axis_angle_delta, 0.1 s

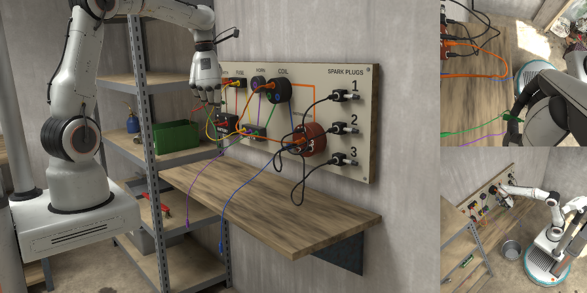R 610 168 1093, 35 37 -86, -50 -70 -51, 0, tips 24 50 154, 26 76 156, 10 64 89, -14 61 79, -31 60 72. Base. Camera -118 -1049 1315, 49 83 -26, 85 -52 -7

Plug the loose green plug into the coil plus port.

position: 1.7 -1.3 1.2; rotation: -0.60 -0.22 0.77 9.5; thumb: 0.4 2.5 -1.4; index: 0.5 -2.3 -1.5; middle: 0.0 0.0 0.0; ring: 0.0 0.0 0.0; little: 0.1 0.0 0.0
base: 0.0 0.0 0.0
